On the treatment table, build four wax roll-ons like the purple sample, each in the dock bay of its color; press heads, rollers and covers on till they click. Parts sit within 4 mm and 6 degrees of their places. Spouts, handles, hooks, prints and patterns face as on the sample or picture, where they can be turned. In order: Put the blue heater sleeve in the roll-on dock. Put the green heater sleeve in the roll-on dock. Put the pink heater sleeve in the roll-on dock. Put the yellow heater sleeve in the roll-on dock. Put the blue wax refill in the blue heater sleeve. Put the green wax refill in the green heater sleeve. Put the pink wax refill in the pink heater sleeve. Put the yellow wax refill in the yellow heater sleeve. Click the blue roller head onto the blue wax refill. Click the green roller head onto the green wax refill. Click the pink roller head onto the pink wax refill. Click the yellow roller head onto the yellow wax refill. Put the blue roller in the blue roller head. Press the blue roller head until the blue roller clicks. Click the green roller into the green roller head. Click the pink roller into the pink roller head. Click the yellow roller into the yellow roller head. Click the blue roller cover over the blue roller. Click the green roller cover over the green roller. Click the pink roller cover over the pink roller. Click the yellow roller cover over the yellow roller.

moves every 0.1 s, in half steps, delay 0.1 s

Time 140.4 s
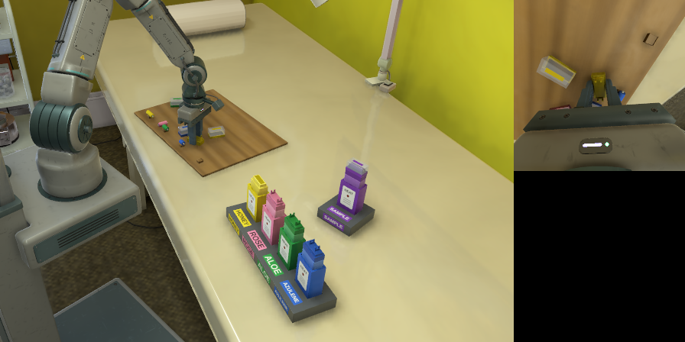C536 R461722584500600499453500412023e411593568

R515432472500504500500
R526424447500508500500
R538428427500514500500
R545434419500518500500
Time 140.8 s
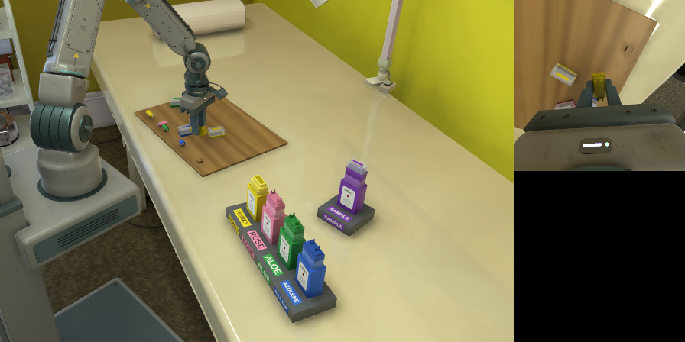C536 R465708577500600500450500414023e408586560

R547440414500518500500
R547440414500518500500e505476455
R545442413498518500500
R545444415498520500500
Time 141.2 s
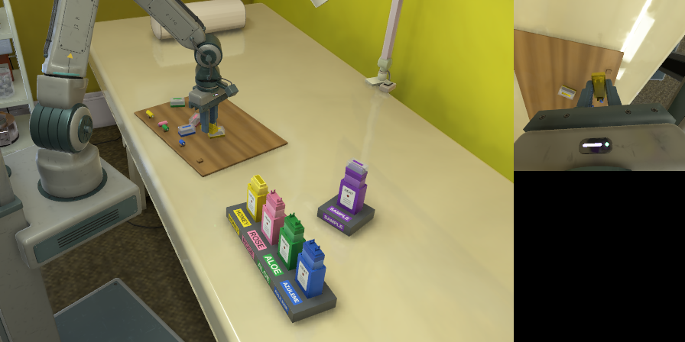C536 R475696560500600501439501421023e409579549

R549448410500520500500
R550454408500520500500
R550460406498520500500
R550466406498520500500
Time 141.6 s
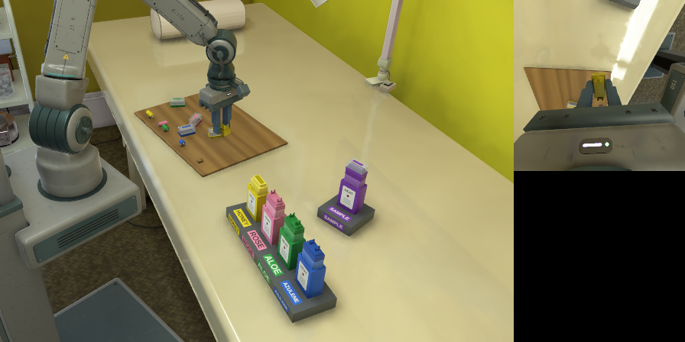C536 R484685541500600500428500431023e412576540

R552472404500522500500
R554476402500522500500
R554482402500522500500
R554486402498522500500
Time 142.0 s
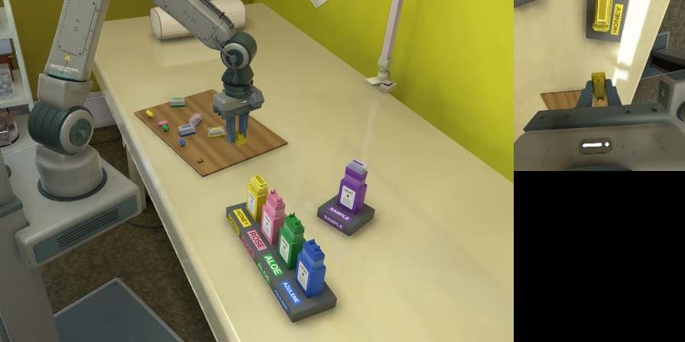C536 R495679521500600500418500443023e419577537

R554490402498520498500e562524499
R552492408500518498500e564526495
R540502425500514498500
R526512447500508500500
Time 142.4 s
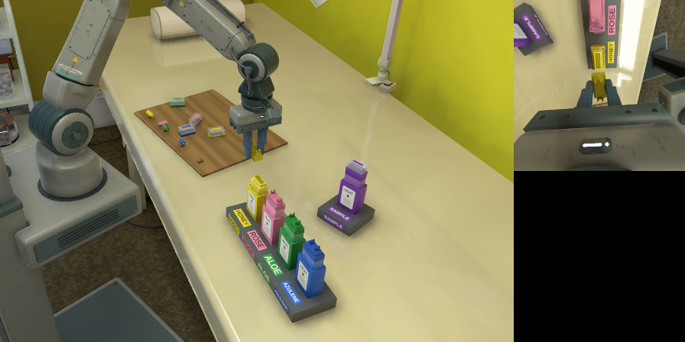C536 R506678501500600500411500455023e432581536

R513512474
hold
hold
hold
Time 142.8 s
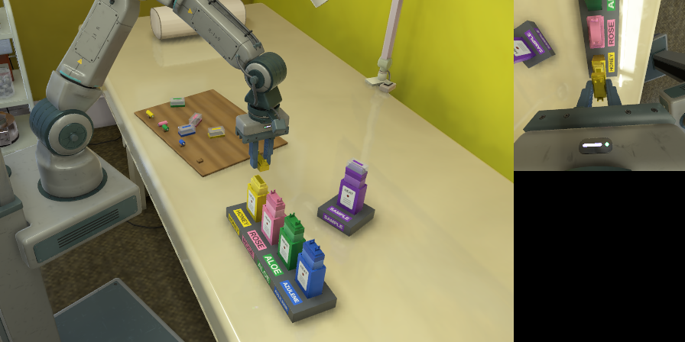C536 R508680496500600500410500457023e438584535

R502516500500502500500
R502534500
R502542502
R500538500
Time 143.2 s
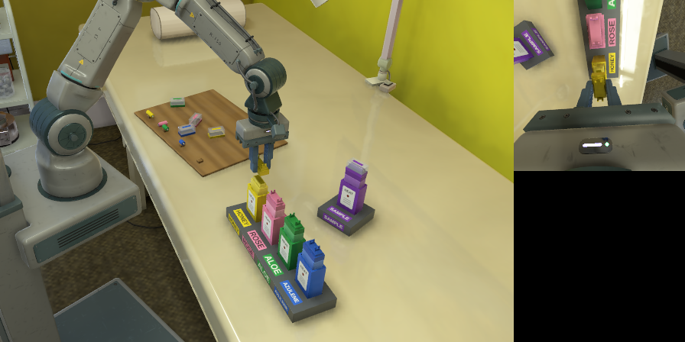C536 R508684496500600500410500457023e440585535

R500528500
R500522500
R500520500
R500520500
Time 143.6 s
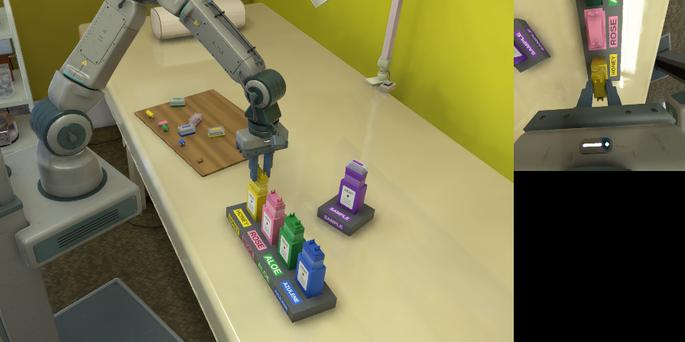C536 R508690496500600500410500457023e443587536

R498520500
R498524502
R500530502
R500534502
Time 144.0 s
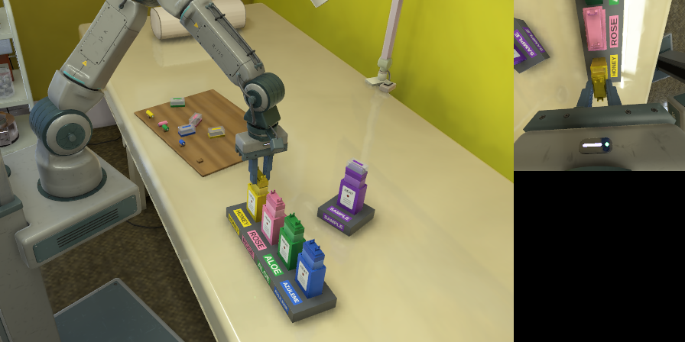C536 R508692496500600500409500457023e444588536

hold
R500526502
R500514502
R500502502
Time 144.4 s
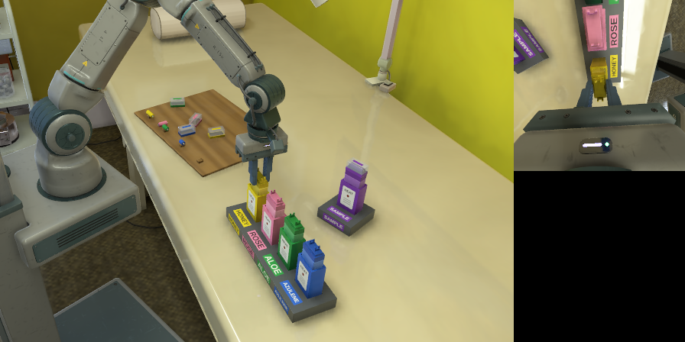C536 R508692496500600500409500457023e444588536

R500500500
hold
hold
R500500500500500500517
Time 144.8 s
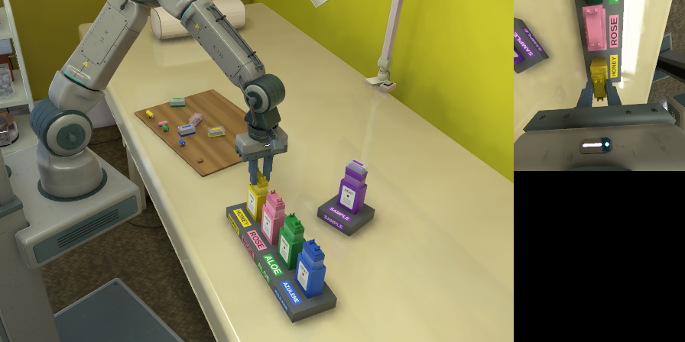C536 R508692496500600500410500457023e444588536

hold
hold
hold
R500486500
R500462500
